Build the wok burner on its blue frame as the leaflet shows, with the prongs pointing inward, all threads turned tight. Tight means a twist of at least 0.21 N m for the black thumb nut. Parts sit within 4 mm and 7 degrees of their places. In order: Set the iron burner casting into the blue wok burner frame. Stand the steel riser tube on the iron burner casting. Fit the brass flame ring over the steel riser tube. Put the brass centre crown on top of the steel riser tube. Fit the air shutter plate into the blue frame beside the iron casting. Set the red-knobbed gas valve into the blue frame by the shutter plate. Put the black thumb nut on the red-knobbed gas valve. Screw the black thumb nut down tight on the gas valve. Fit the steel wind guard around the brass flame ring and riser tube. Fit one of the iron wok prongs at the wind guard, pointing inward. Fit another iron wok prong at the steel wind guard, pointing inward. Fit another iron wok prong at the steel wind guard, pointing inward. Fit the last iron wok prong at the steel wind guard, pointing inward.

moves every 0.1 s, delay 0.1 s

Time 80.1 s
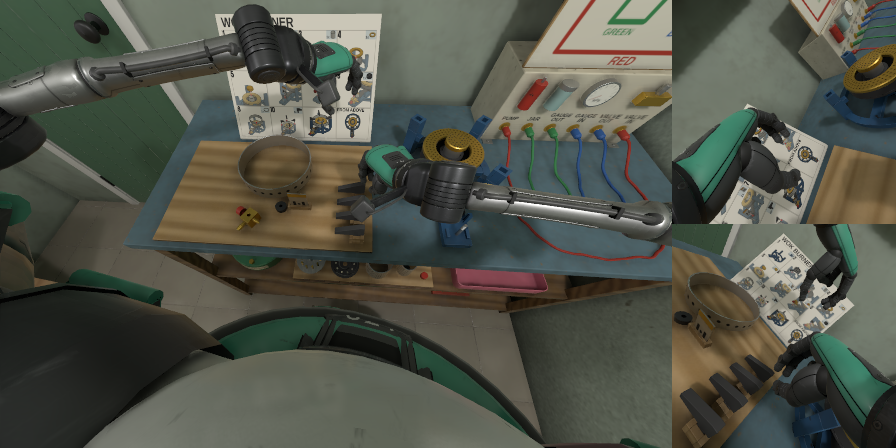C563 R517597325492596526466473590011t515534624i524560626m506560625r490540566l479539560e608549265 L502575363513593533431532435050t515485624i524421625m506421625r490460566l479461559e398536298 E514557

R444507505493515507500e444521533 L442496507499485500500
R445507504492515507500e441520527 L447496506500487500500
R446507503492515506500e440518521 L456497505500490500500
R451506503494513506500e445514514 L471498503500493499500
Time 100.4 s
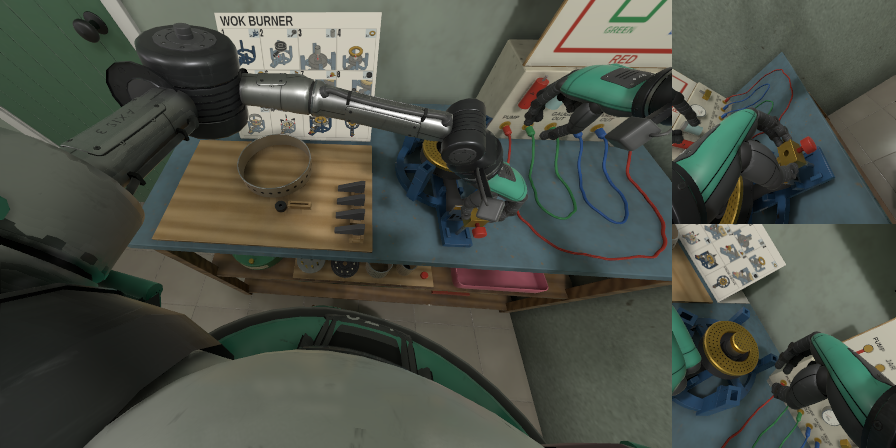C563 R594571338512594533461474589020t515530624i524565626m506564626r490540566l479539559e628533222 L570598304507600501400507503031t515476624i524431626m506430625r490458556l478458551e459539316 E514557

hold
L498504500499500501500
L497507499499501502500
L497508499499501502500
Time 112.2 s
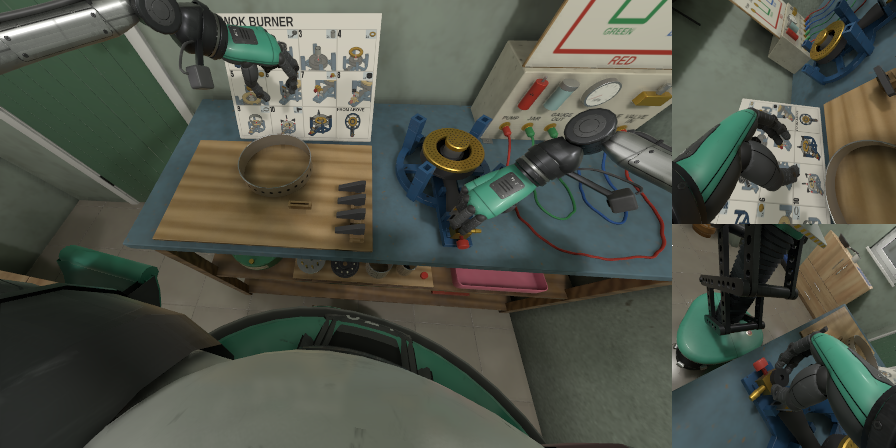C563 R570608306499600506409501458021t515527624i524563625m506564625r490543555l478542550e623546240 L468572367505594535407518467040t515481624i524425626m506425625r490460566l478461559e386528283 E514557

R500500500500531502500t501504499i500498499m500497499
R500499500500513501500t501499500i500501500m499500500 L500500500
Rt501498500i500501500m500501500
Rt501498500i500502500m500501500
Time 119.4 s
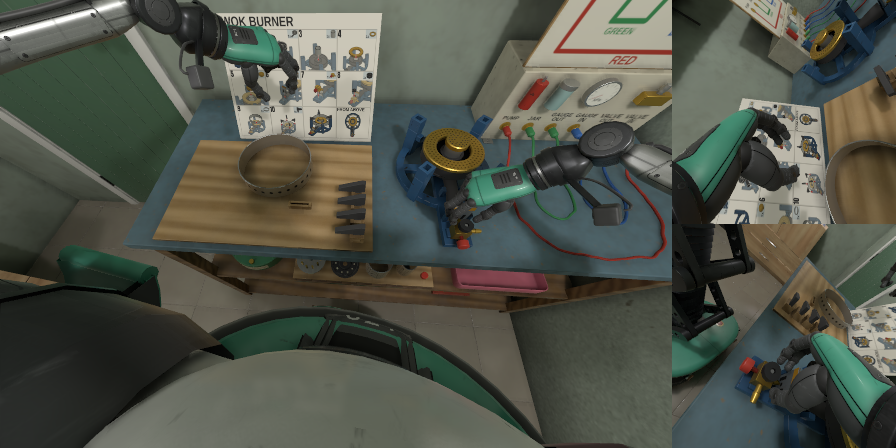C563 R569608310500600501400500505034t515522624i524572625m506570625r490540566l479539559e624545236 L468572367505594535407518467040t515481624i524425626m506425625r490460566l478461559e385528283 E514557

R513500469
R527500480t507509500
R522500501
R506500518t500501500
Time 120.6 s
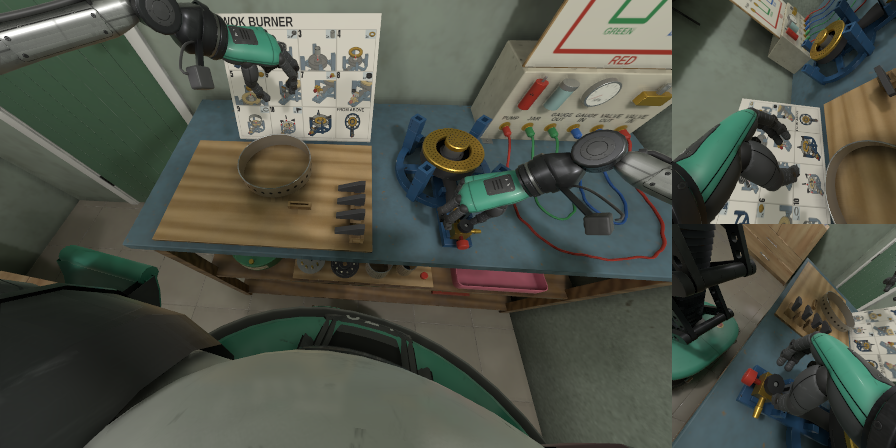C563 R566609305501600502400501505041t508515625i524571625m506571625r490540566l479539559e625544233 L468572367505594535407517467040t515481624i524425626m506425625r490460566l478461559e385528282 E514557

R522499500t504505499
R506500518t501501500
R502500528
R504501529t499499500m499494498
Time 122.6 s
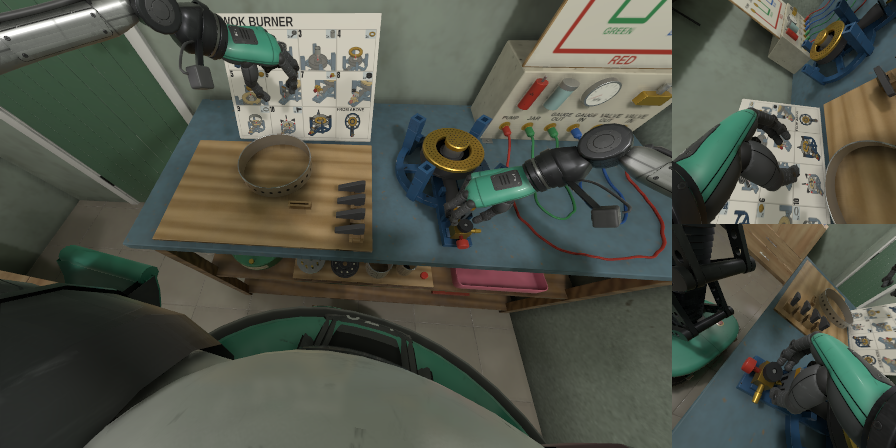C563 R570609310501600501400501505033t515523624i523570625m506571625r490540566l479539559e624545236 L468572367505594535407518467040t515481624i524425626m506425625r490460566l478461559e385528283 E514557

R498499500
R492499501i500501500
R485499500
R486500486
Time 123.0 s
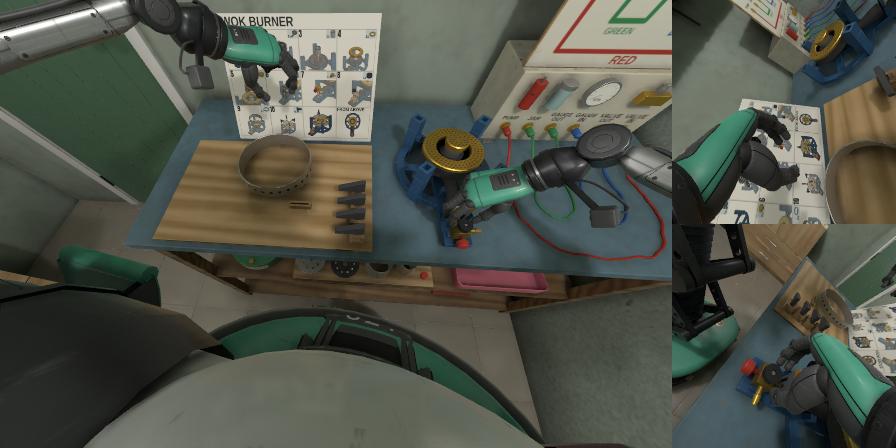C563 R569609310501600501400501505034t515523624i524571625m506571626r490540566l479539559e624545236 L468572367505594535407518467040t515481624i524425626m506425625r490460566l478461559e385528283 E514557

R495500471
R514500469t504505500
R528500479t509509500
R522499501e502494495
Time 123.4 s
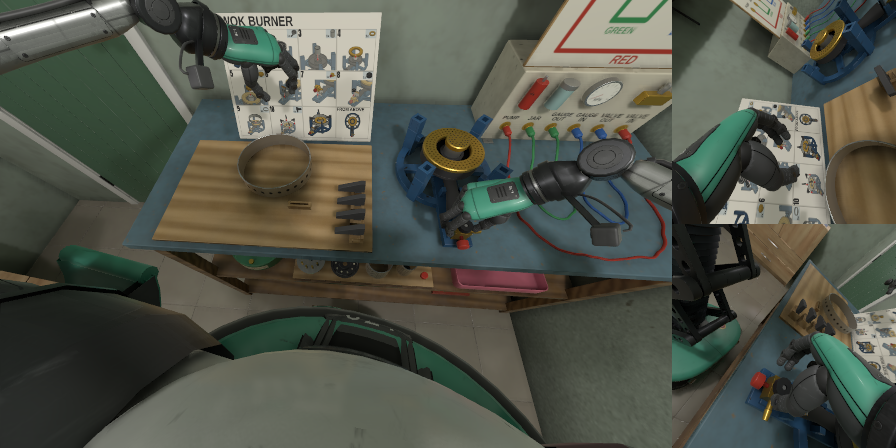C563 R568609302501600501400501505038t512518625i524571625m506571626r490540566l479539559e626544229 L468572367505594535407518467040t515481624i524425626m506425625r490460566l478461559e385528283 E514557

R505500518t501501500
R502501528t499500500m500496499
R505501528t499499500
R492500519m499493498
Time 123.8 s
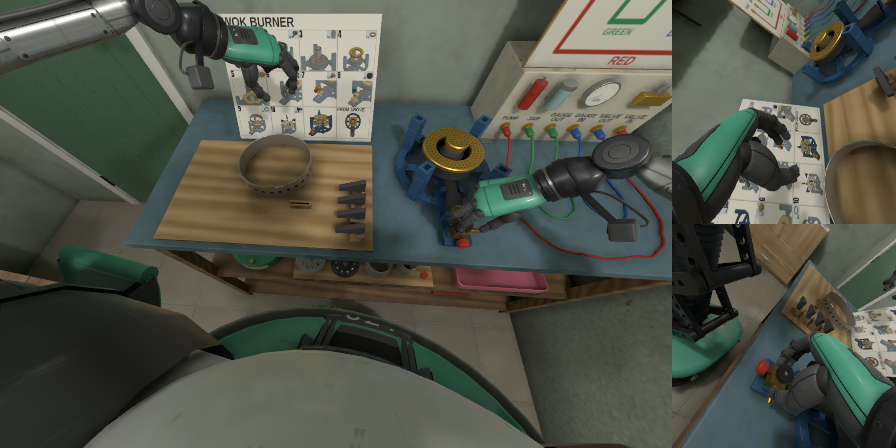C563 R573609306500600501400500504037t516523624i524573625m507576626r490540566l479539559e626544232 L468572367505594535407518467040t515481624i524425626m506425625r490460566l478461559e386528283 E514557

R475500506
R475500485i499495500m499500500
R489499470i500499500m500501501
R513500469t503504500
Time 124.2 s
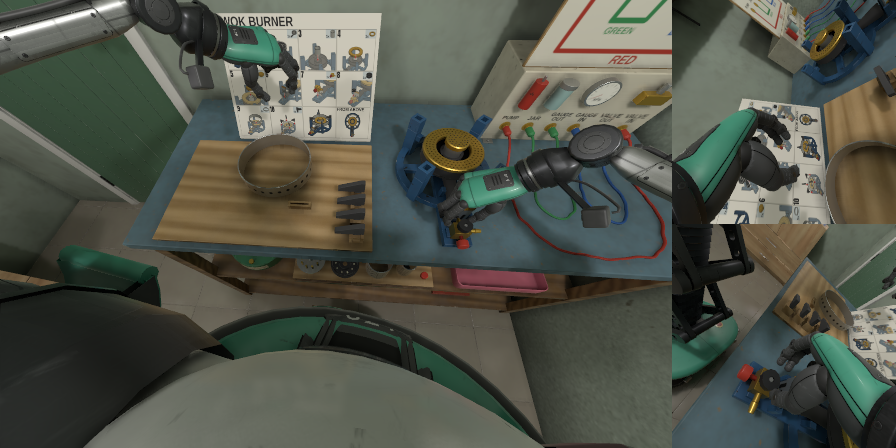C563 R566609308501600502400501505037t512519624i524571625m506570625r490540566l479539559e624545236 L468572367505594535407517467040t515481624i524425626m506425625r490460566l478461559e385528283 E514557

R527500480t507509500
R522499501
R506500517t501501500e498501513
R502500527t499499500m500497499
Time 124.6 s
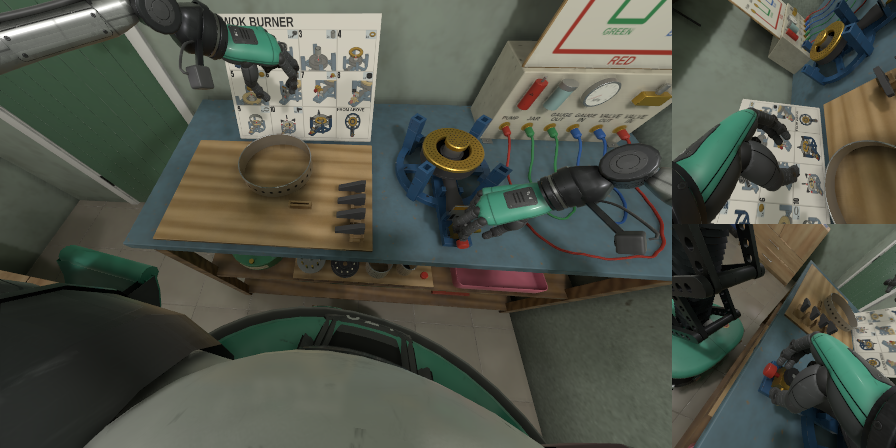C563 R573609301500600502400500505035t516523625i524571625m507574626r490540566l479539559e627542228 L468572367505594535407518467040t515481624i524425626m506425625r490460566l478461559e385528284 E514557

R505501529t499499500m499494498
R491501520m499492498
R475500507m499497499
R475499485i499495499
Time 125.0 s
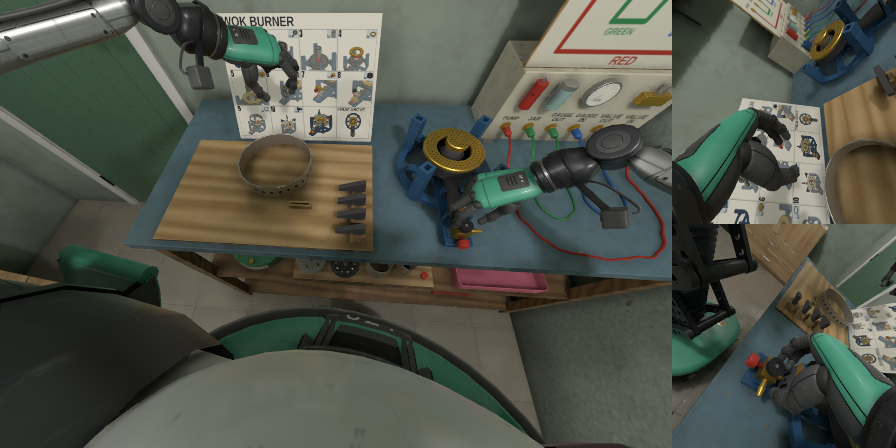C563 R572609310500600501400500505035t515522625i525575626m506571625r490540566l479539559e625545235 L468572367505594535407518467040t515481624i524425626m506425625r490460566l478461559e386528283 E514557

R490499470i500499500m500501500
R513500469
R527500480t508509499
R522499501
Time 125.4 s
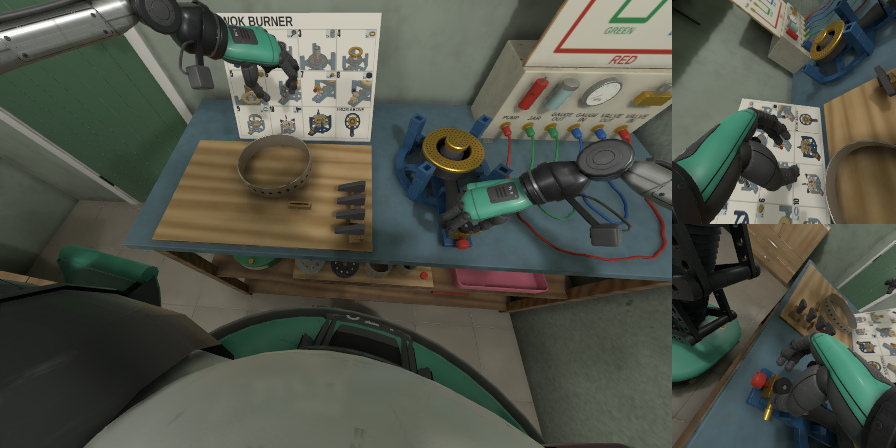C563 R568609302501600501400501505037t513519625i524571625m506571625r490540566l479539559e626543230 L468572367505594535407518467040t515481624i524425626m506425625r490460566l478461559e385528283 E514557

R506500518t501501500
R502501527
R505501528t499499500m499494499
R492500520i499499500m499492499e495504519
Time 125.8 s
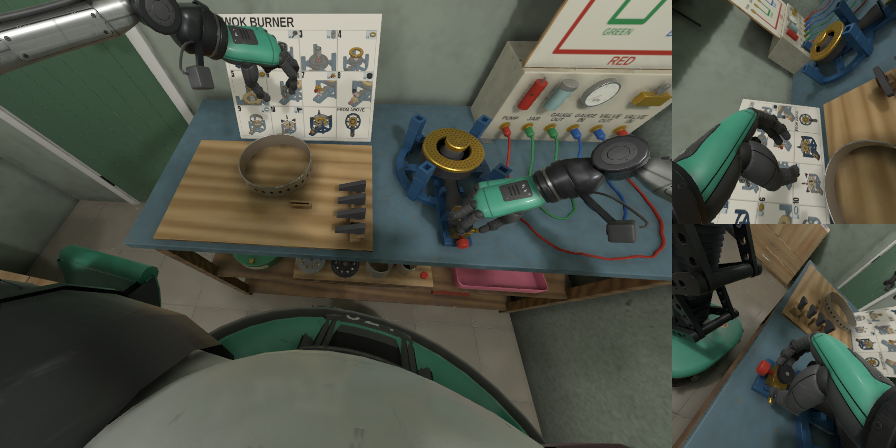C563 R573609305500600501400500504037t516523624i525572626m507577626r490540566l479539559e626544232 L468572367505594535407518467040t515481624i524425626m506425625r490460566l478461559e386528283 E514557

R475499508e496501515
R475499487i498494499m500499500
R489499471i500499499m500502500
R513500469t504503500
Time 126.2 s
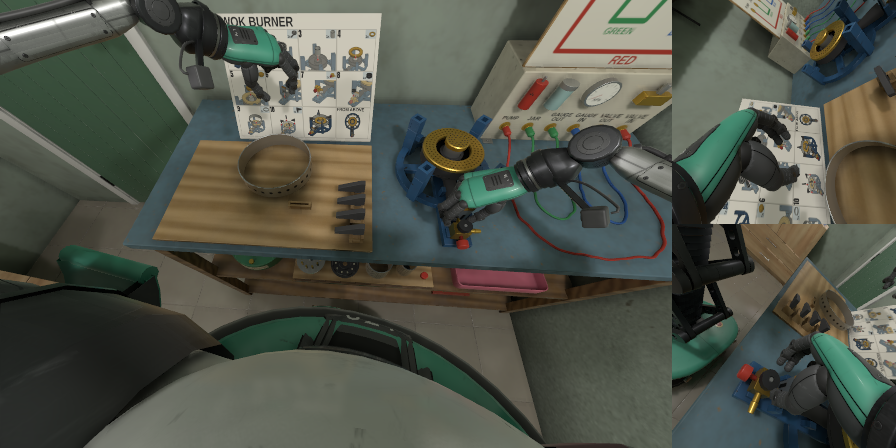C563 R566609308501600502400501505036t512519624i524571625m506569625r490540566l479539559e624545236 L468572367505594535407517467040t515481624i524425626m506425625r490460566l478461559e385528283 E514557

R527500478t510508500i500501500
R522499499t505505500
R506500517t501501500
R502500527t499500500m500496499
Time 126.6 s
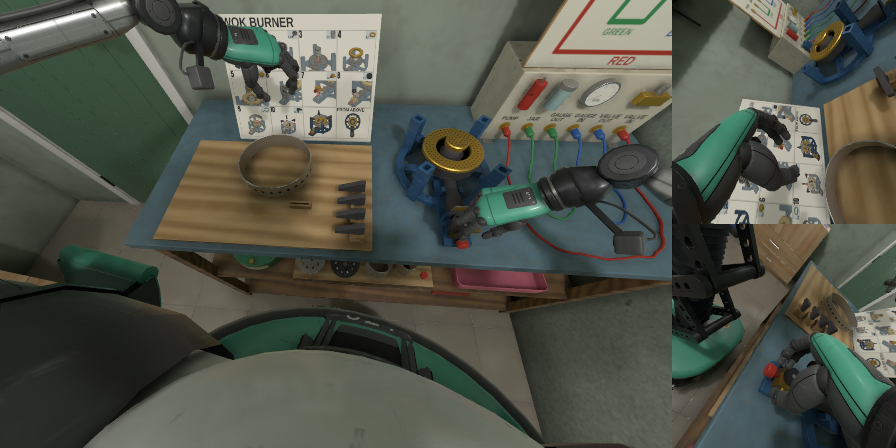C563 R573609301500600502400500505036t516523624i524571625m506575626r490540566l479539559e627542228 L468572367505594535407518467040t515481624i524425626m506425625r490460566l478461559e385528284 E514557

R507500529m499494499
R508500519i500498500m499492498
R507500509
Ri498489499m500499500
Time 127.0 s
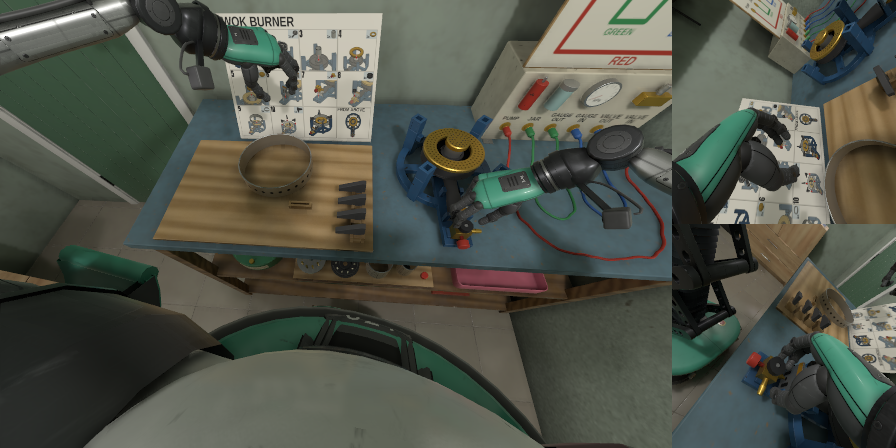C563 R574609310500600501400500505038t515523624i525580626m506571625r490540566l479539559e625545235 L468572367505594535407518467040t515481624i524425626m506425625r490460566l478461559e386528283 E514557

Ri498487499m500502501
R502500500t500499500i498496499m500501501
R494501494t501507499i499494499m500497499l500500499
R486501488500497500500t501517496i499490498m500492497r500500497l501500498
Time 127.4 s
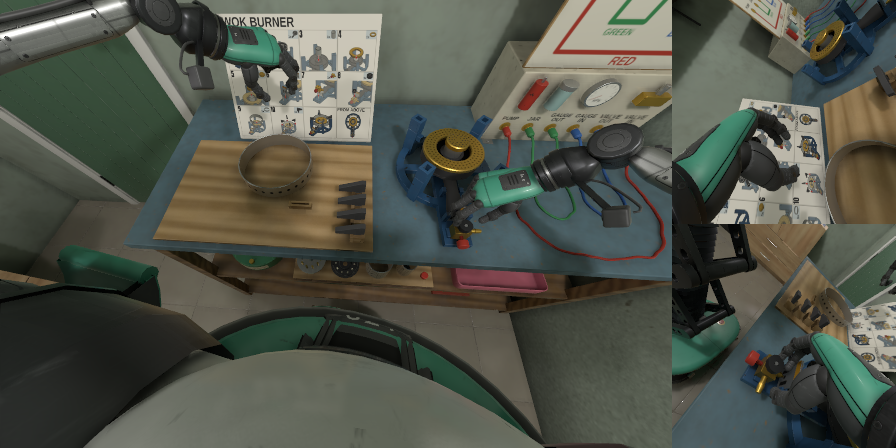C563 R574609310500600501400500505038t515523624i525580626m506571625r490540566l479539559e625545235 L468572367505594535407518467040t515481624i524425626m506425625r490460566l478461559e386528283 E514557

R487500488500479500500t502526492i499485498m500488496l501500497
R494500494500460499500t502518494i499490498r500500497e490506531
R497500496499448499500t501489502i500499501m501507502r500500502l500500502e485506542
R498500496499449499500t501491502i500503501m501502502r500500503
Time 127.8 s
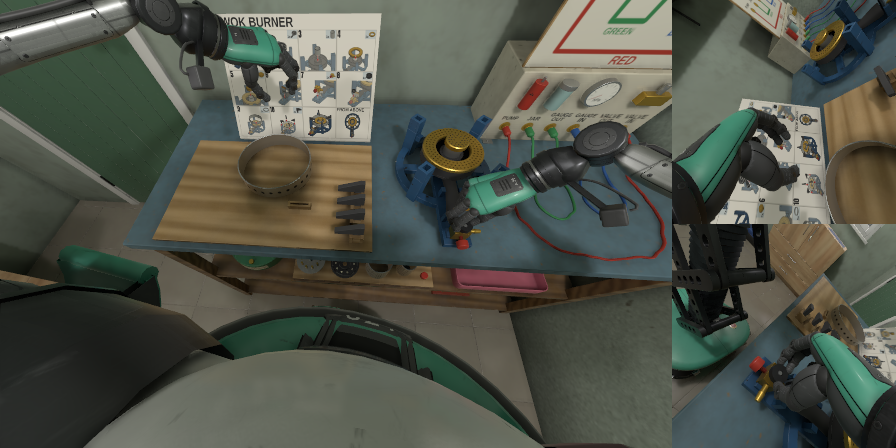C563 R570609307501600502402501479021t514532622i523570625m505565623r490540563l479539557e623546239 L468572367505594535407517467040t515481624i524425626m506425625r490460566l478461559e385528283 E514557

R499500496499466500500t501494502m501499502
Rt501516497i499493499m500493498r500501500l500501500
R501499500499497500500t503534488i499483496m499486494r500500497l500500498
Rt500499500i501497500m500499500r500500501l500500501
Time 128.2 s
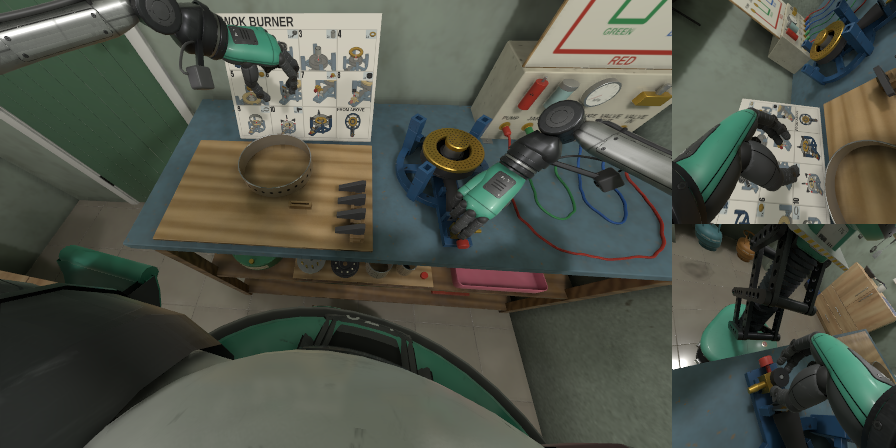C563 R570609306500600502423501436027t515526624i523571625m506565625r490540565l479539559e618548250 L468572367505594535407518467040t515481624i524425626m506425625r490460566l478461559e386528283 E514557

Rt501505499i501500500m500497499r500500501l500500501
Rt503522493i499491498m500488496r500500499l500500499
Rt505539482i497483494m499481491r500500497l501500497
R500500499500503500500t506543478i497481493m499479490r500500497
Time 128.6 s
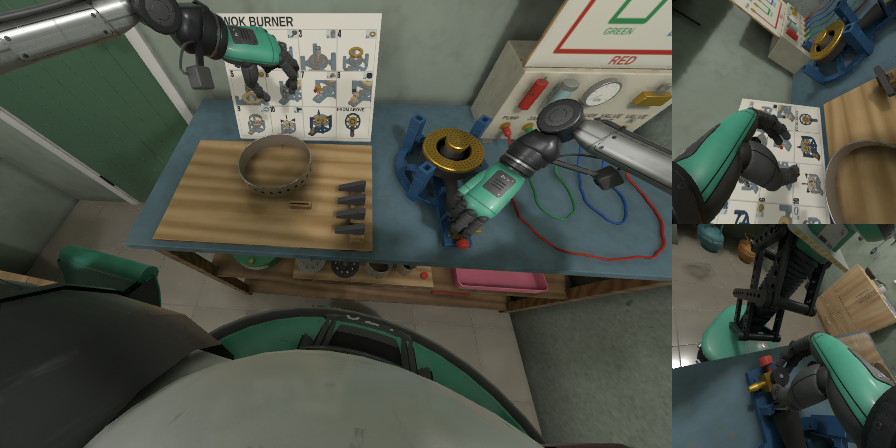C563 R570609306500600501424501436022t515528624i524566625m506565625r490540565l478539559e618548250 L468572367505594535407518467040t515481624i524425626m506425625r490460566l478461559e385528283 E514557

R500500499501517500500t506543478i497480493m499479490r500500497l501501497
R499499499501534500500m499479489r500500497
R499499499500544500500r500500497l500500498
R500500499500546501500i498480492r500500497l500500498e515489462
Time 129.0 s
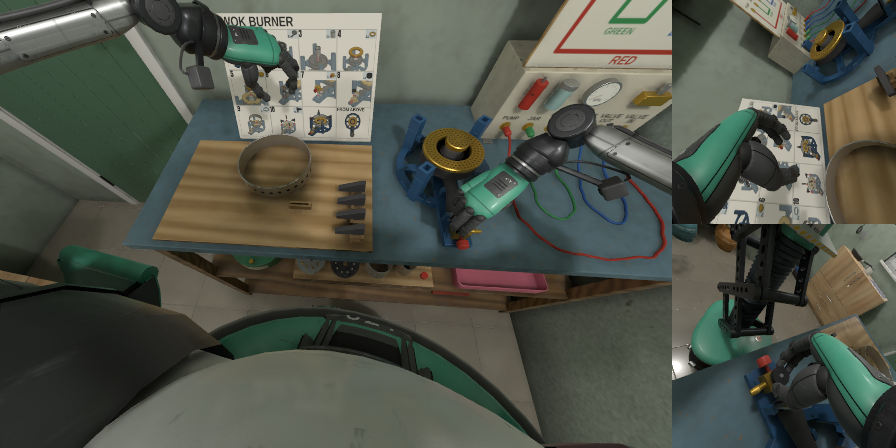C563 R570609306501600502411501454020t514530624i523565625m506564625r490540561l479540555e621547245 L468572367505594535407518467040t515481624i524425626m506425625r490460566l478461559e385528283 E514557

R499500500501545501500
R499499500501545501500t509542478r500501498l500501498
R500499501500546501500
R500499501500543501500
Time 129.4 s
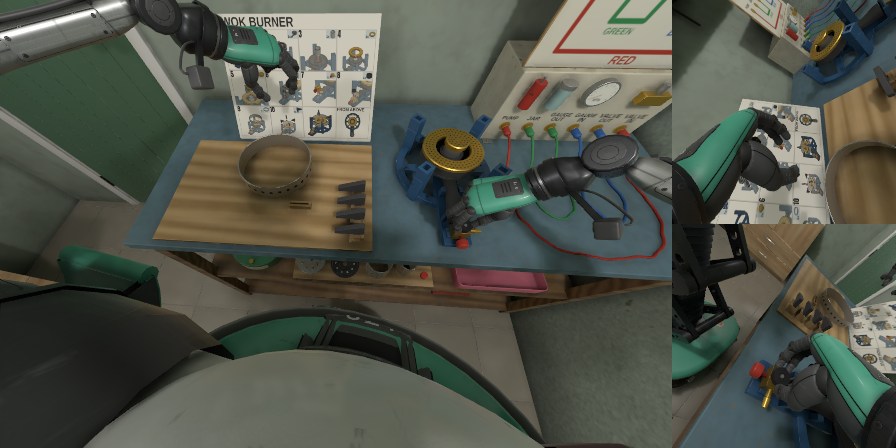C563 R570609306501600501400501508019t510530624i524563624m506564625r491540558l479540553e626543231 L468572367505594535407518467040t515481624i524425626m506425625r490460566l478461559e385528283 E514557

R499499502501528501500t514542478i496483494m499477489r499501499l500501499
R500499502501512500500
Rt519542478r499501499
Ri496482493m505483491r500502499
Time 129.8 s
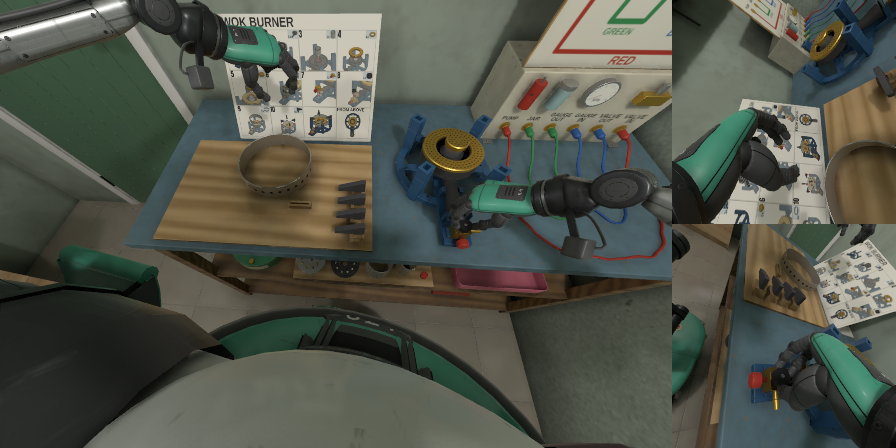C563 R570610306500600501415499553016t506531623i524563624m501562624r490541557l478541551e627540223 L468572367505594535407518467040t515481624i524425626m506425625r490460566l478461559e385528283 E514557

Rt515533486i497486495m505486493r500501499
Rt505512497i499495498m502495498r500499500
Rt499500500i500500499m498500500
Rt499499500i500501500m498501500
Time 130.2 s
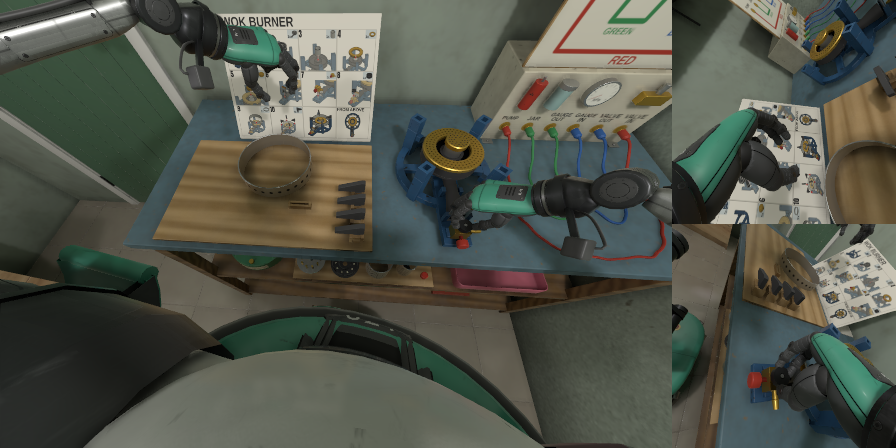C563 R570609306500600502416499554017t507531623i524564625m502561624r490542556l478542551e627540222 L468572367505594535407518467040t515481624i524425626m506425625r490460566l478461559e385528283 E514557

Rt500499499i500502500m499502499
Rt500499499i500502500m498503499
Rt503494500i500506500m500508500r500499502l500499502
R500499502t507493501i499506501m501511501r500499506l500499503
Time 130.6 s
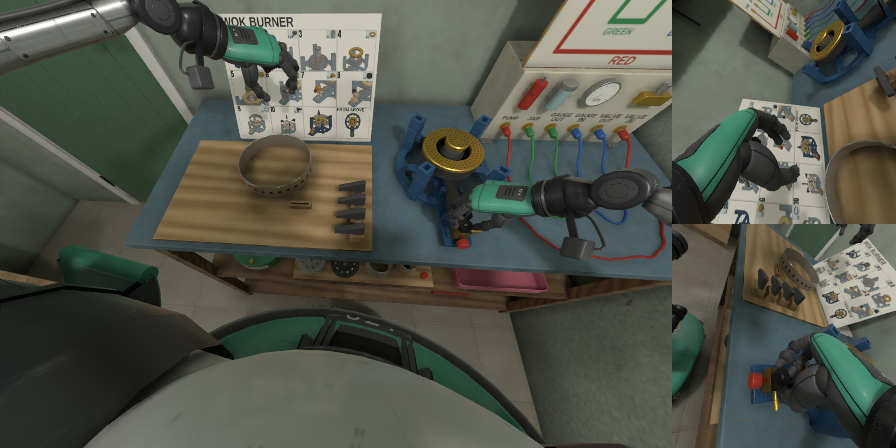C563 R570609306500600502416499554022t505527623i524566624m500562624r490541556l478542551e627540222 L468572367505594535407518467040t515481624i524425626m506425625r490460566l478461559e385528283 E514557

Rt508496502i499504501m504513502r500499505l501497504
Ri500500501m506511502l501499505
R501500501500497500500t503501500i500499500m506506500r500500502
R501501500500481499500t501501500m502497500r500500502l500500503
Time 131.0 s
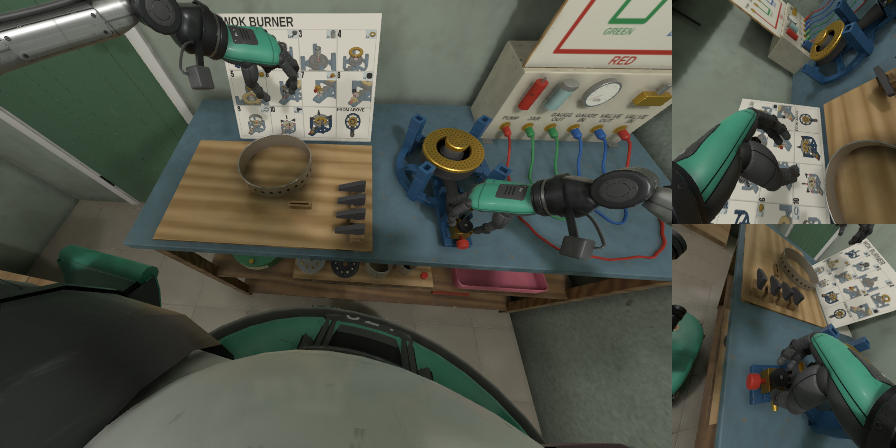C563 R570609306501600502416499554037t513522624i524571625m504575626r490540562l479539556e627540222 L468572367505594535407518467040t515481624i524425626m506425625r490460566l478461559e385528283 E514557

R501501499499463499500t501501500m500494500r500500502
R500500500499452500500r500500502
R499499501499450500500r500500502l500500501e490511540
R499499500500450500500
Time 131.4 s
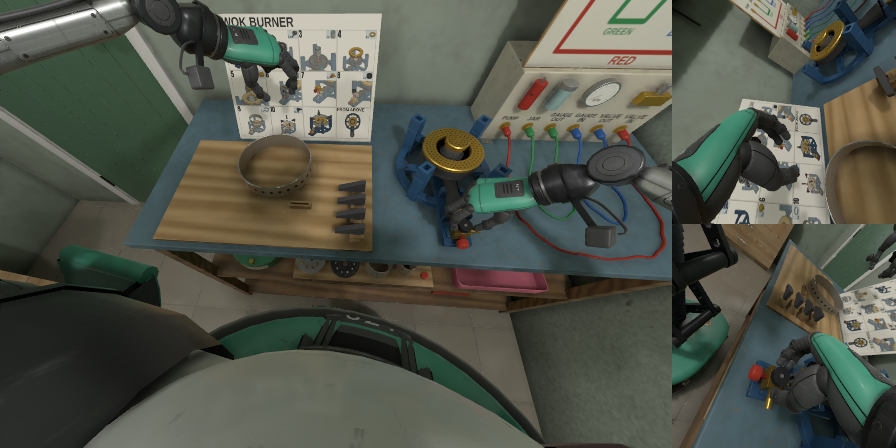C563 R570609306501600502401501515033t515523624i524570625m507572625r490540564l478539559e626544231 L468572367505594535407518467040t515481624i524425626m506425625r490460566l478461559e385528283 E514557

R500499500500453499500
R500500499499469499500
R500499500499487499500
hold
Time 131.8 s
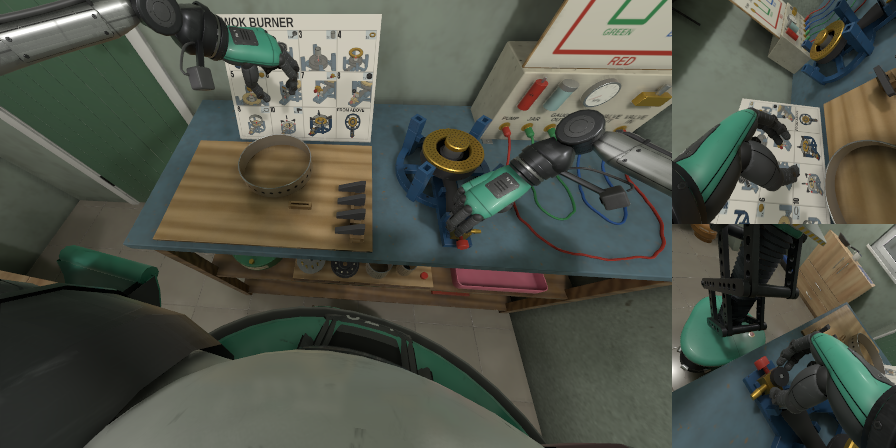C563 R570609306500600502409501459033t515523624i524570625m507571625r490540565l478539559e621547245 L468572367505594535407518467040t515481624i524425626m506425625r490460566l478461559e385528283 E514557

R500500499500500500500t500503500i500498500m500497500
Rt500505500i500496500m500495500
R500500500t500505500i500496500m500495500
Rt500502500i500496500m500494500
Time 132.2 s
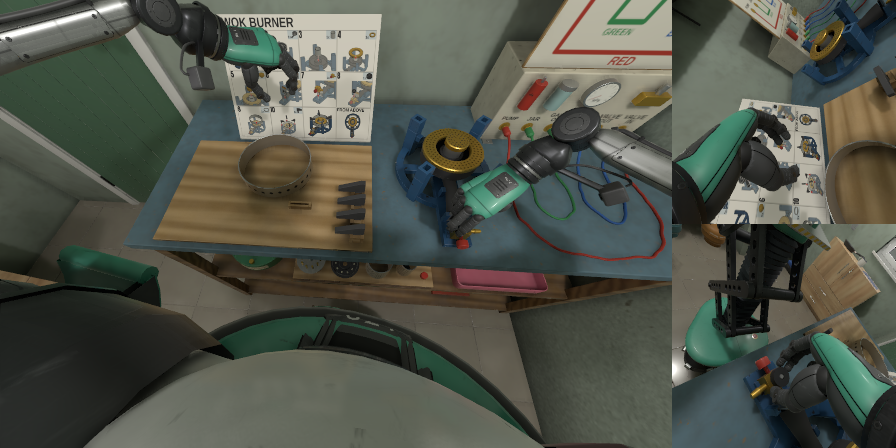C563 R570609306500600501411501454030t515524624i524569625m506569626r490540565l478539559e620548245 L468572367505594535407518467040t515481624i524425626m506425625r490460566l478461559e385528283 E514557

Rt500499500i500496500m500494500
Rt500502499i500501500m500499499
Rt501519495i499493498m499492496r500500499l501500499
Rt504536486i498485495m499485492r500500497l501500497
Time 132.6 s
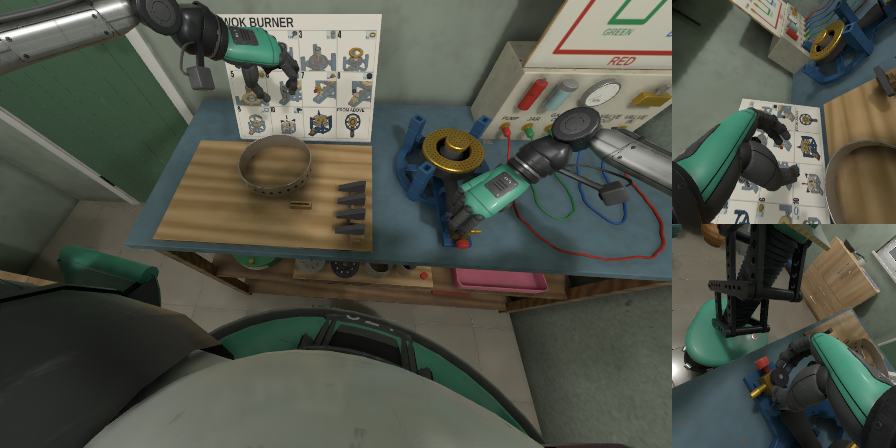C563 R570609306500600501411501454025t515525625i524565625m507565626r490540565l478539559e621548245 L468572367505594535407518467040t515481624i524425626m506425625r490460566l478461559e385528283 E514557

R500500500500502500500t505544478i497479492m499479489
R499499500500515500500m499479489r500500497l501500497
R499499499500528500500t504536483i497482493m499481491r500500497
R499499500501536501500t503533486i497484494m498482492l501501498
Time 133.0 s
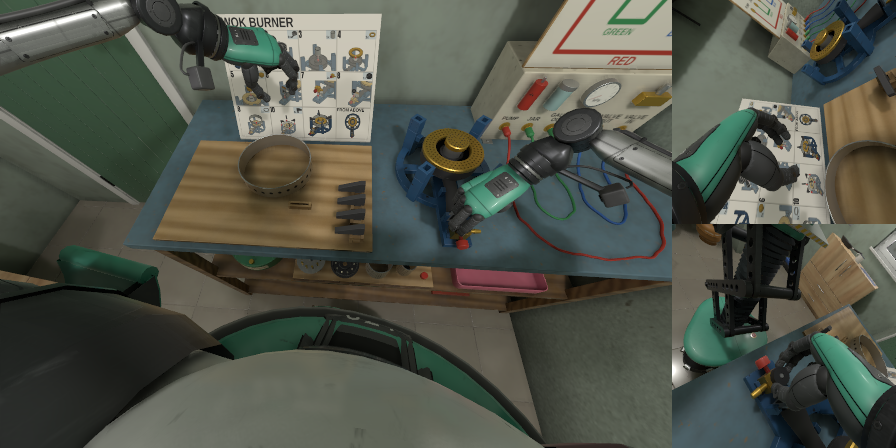C563 R570610306501600501408501461020t515529624i524564625m507565625r490540562l479539556e621547243 L468572367505594535407518467040t515481624i524425626m506425625r490460566l478461559e385528283 E514557

R499499501501537501500t507537483i497484494m498480491r500500497l500500498e511489470
R500499502501538501500t511541480i497483493m497477489l500500498
R500499503501538500500t515542478i497483493m498475487r500501497l500500498
R500499503500538500500t517541479m501476488l500501498
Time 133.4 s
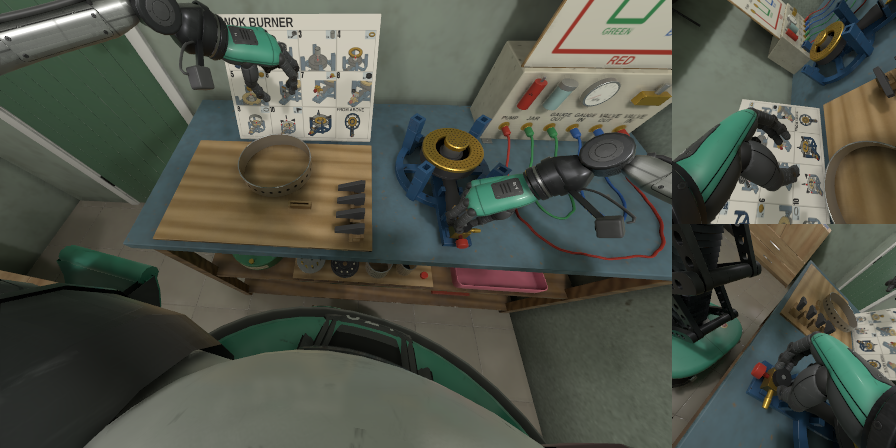C563 R570609306500600501400500510018t506531623i525561624m504565625r490540559l479539554e625544232 L468572367505594535407518467040t515481624i524425626m506425625r490460566l478461559e385528283 E514557

R499498503501536501500t519540479
R500498504501524501500t520540479i495483493r500501499l500501499
R500498504501511500500
Rt523540478r499502499l500501499
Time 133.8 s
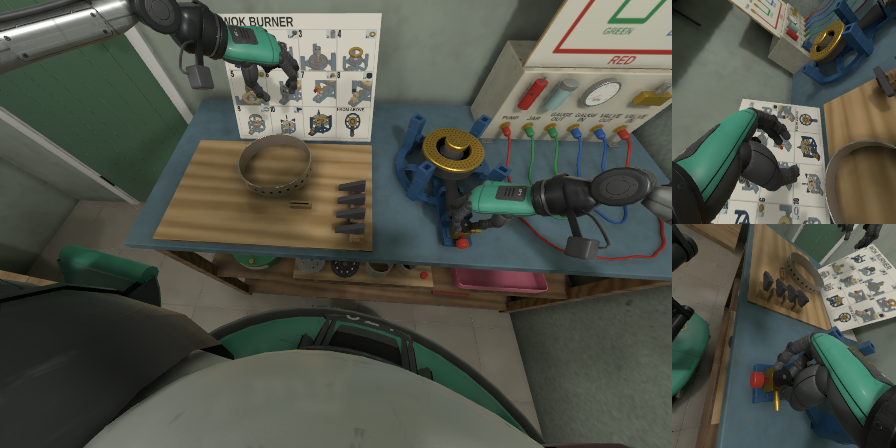C563 R570610305500600501413500550014t503532622i526559624m499563624r490541557l479540552e627540223 L468572367505594535407518467040t515481624i524425626m506425625r490460566l478461559e385528283 E514557

hold
Rt519532487i496487495m506482492r500501500
R501497504t507511498i498496499m502494498r500499500
Rt500499500i499500500m499500500r501499500l500499501
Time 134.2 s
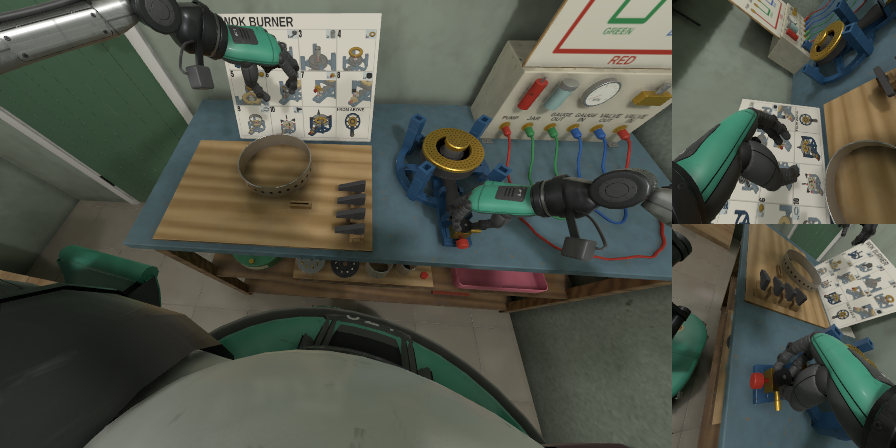C563 R570610305500600501415500553014t503532622i526559624m500564625r490542556l478542551e627540223 L468572367505594535407518467040t515481624i524425626m506425625r490460566l478461559e385528283 E514557

Rt500499500i499501500m497500500
Rt501499500i500502500m499501500
Rt501499499i500502499m499502499
Rt505494501i500506500m500508500r499499502l501500502
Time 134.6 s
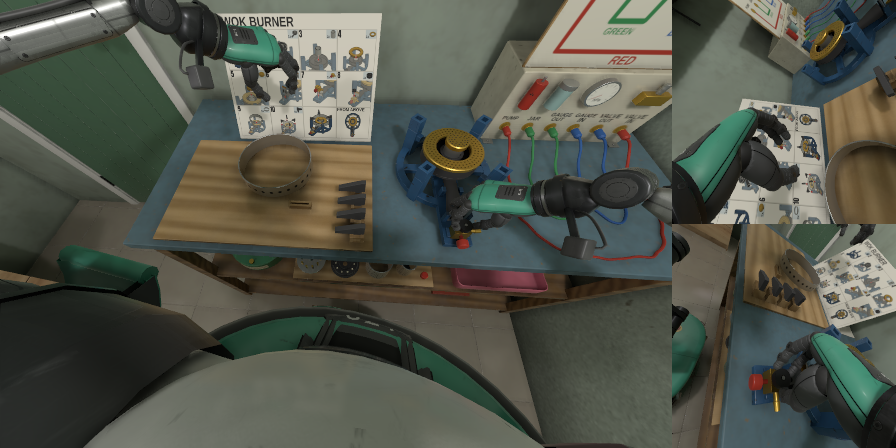C563 R570609306500600501416500554019t502529623i526561625m499564625r491542556l478541552e627540223 L468572367505594535407518467040t515481624i524425626m506425625r490460566l478461559e385528283 E514557

Rt510492501i500510500m503513500r499499506
Rt510494502i497509501m506514501l501499505
R500497502t506498501i497504501m506511500 L498502500t500497500i500503500m500502500
R495486504501499500500t503501501m504502501r500500502l500500502 L488511499500503502500t500492500i500509500m500508500
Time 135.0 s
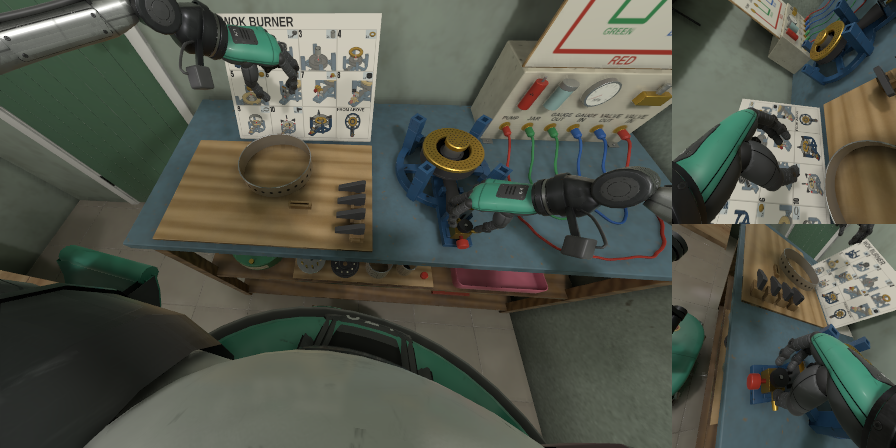C563 R570609306500600502416499554037t511522624i526571625m503575625r490540561l479540555e627540222 L468572367505594535407518467040t515481624i524425626m506425625r490460566l478461559e385528283 E514557

R487474507503498500500t502504500i500499500m502498500r500500504l500500503 L477522496501507503500t499489500i500512500m500512500
R473473515507495501500t502506500i500496500m500491500 L465532494501511505500t500497499i500502499m500501499r500500499
R460480523510493502500t501505500i500496500m500488500 L458538494501512505500t501490498i500505499m500504499r500500498l501500498
R452489528510492502500t500504500i500496500m500488500e493512536 L456541494501513506500t500497500i500503500m500503500r499500500l501500500
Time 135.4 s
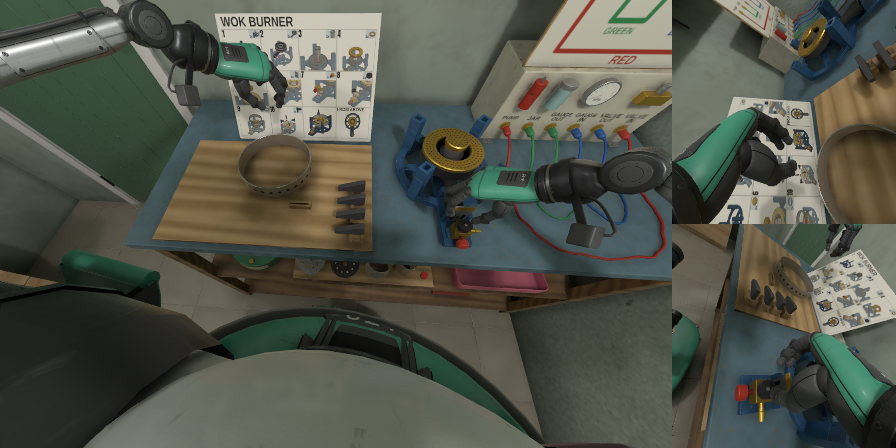C563 R565601310500600506414497551033t515525624i524570625m507575625r490540565l479539559e627540225 L460580366505593535404514475022t515472624i524435625m506434625r490460566l478461559e383529279 E514557

R451493530510492502500t500503500i500496500m500495500e489513540 L456541494501514506500t500497500i500503500m500503500r500499500
R451497529510492501500t500503500i500496500m500496500e485514542 L457541494501514507500t500491497i499506498m500506498r500499498l500500498
R450499529510492500500t501500500i499500500m500499500e482515542 L458539494501513506500t500501500i500501500m500499500r500500501l500500501
R450501529509492499500t501509497i499496499m499494498r500500499l500500499 L464534494501511506500t500496499i500502500m500502500r500501500l500501500
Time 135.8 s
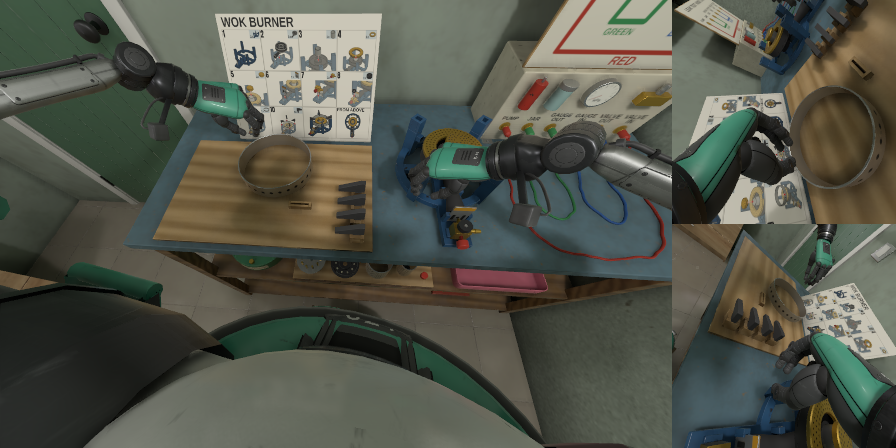C563 R545598322496598519409488540021t515529624i524565625m507565625r490540566l479540559e623545241 L442597364504593536400506494012t516465623i523439625m506438624r490459565l479461558e381531275 E514557

R450501529508492499500t500501500i500498500m500499500r500499500l500499500 L472525496501509504500t499505502i501497501m500499501r500500502l500500502
R450503529507492498500t500506498i500497499m500497499r500500499 L484514498500505503500t500499500i500501500m500501500r500500499l501500500
R450504529506492497500t501514496i499493498m500493498r500500497l501500498 L494505499t500504502i500498501m500499501r500500501l500500501
R450505530505492496500t500500501i501500500m500499500r500500501l501500500e461506542 Lt500503501
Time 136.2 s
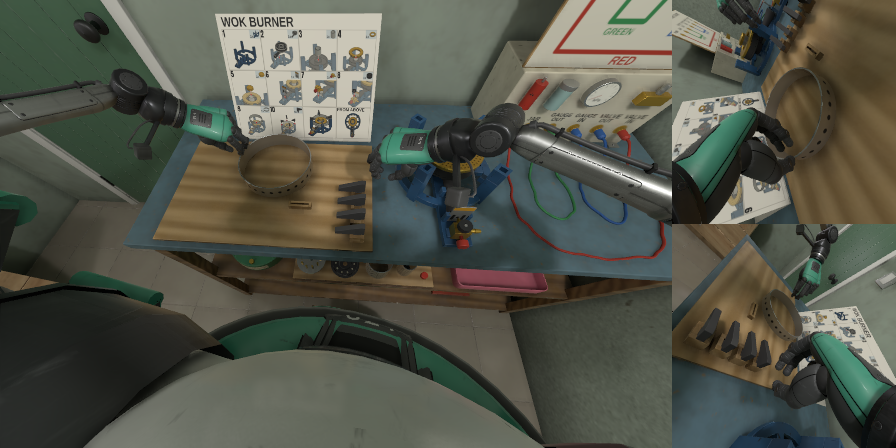C563 R527598332495596528405486529014t516533623i523562625m506561625r490540566l478539559e612551259 L431607362503593537400501506012t515466623i524439625m506438624r490460566l479461559e381533275 E514557

R451506530505492496500t500504499i500498500m500498499r500500499l500501499e457503540
R450507530504493495500t499490503i501504502m500505502r500500502l500500502e453501538
R450509530503493495500e448501535
R450510530502493494500
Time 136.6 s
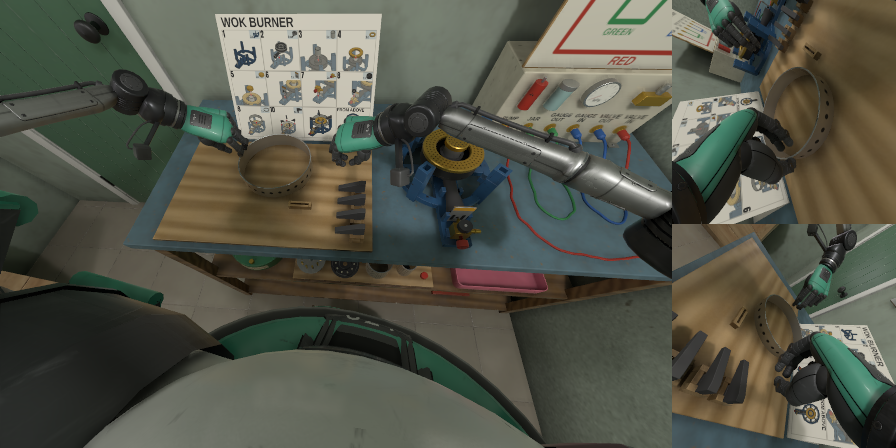C563 R504601346497594534402491516006t516538623i523560625m506559624r490540565l479539558e594553275 L431608362502593536400500506016t515469624i524438626m506437625r490460566l478461560e381533275 E514557

R453511529501493494500
R460513524500494495500
R470515518500496496500
R484511510
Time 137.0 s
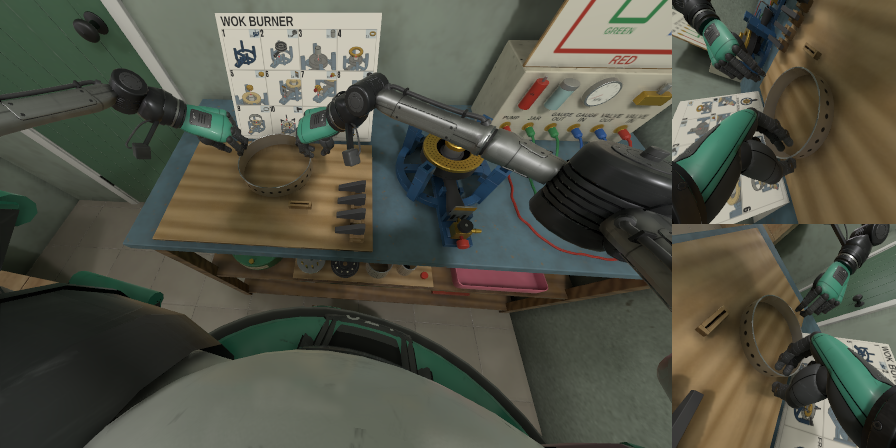C563 R485605357501594535400499507016t515531624i524562626m506562625r490540566l479539560e570553286 L431607362502593536400500506016t515469624i524438626m506437625r490460566l478461560e381533275 E514557

R495505504501499499500
hold
hold
hold
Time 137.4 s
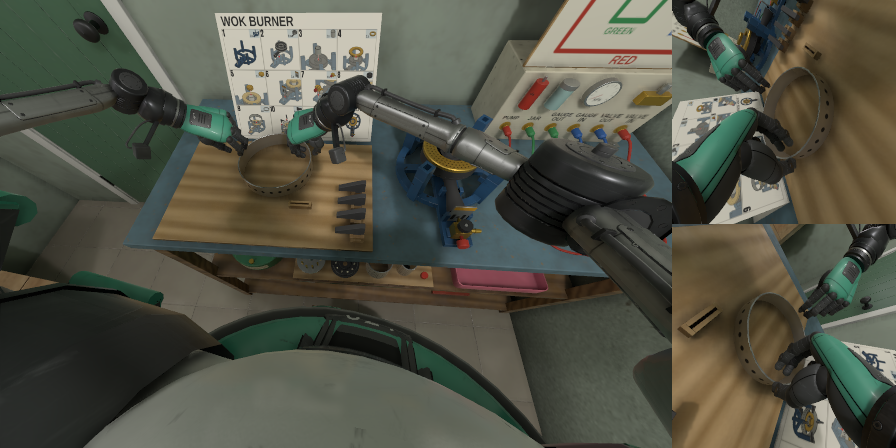C563 R481607360502593535400501505016t515531624i524562626m506562625r490540566l479539560e563553287 L431607362502593536400500506016t515469624i524438626m506437625r490460566l478461560e381533275 E514557

hold
R500507500 L501507500
R501514500 L502515499500501500500
R501520500 L502521499
